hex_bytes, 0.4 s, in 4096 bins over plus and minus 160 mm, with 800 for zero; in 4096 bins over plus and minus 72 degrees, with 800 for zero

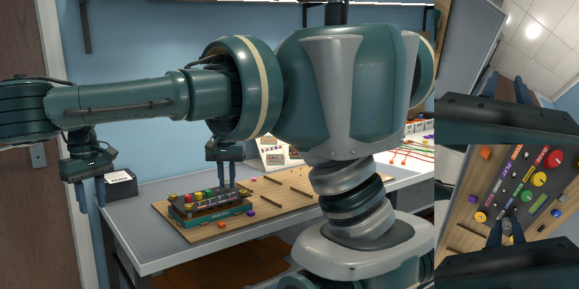R 9 365 1007, 0 100 -1, -97 0 25, 20. L -314 323 792, 0 100 0, -69 0 -73, 35. Base. Camera 448, -1 24 97, 100 6 0

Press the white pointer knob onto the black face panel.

800800882800800800FFF800800800800800800AF6800800800
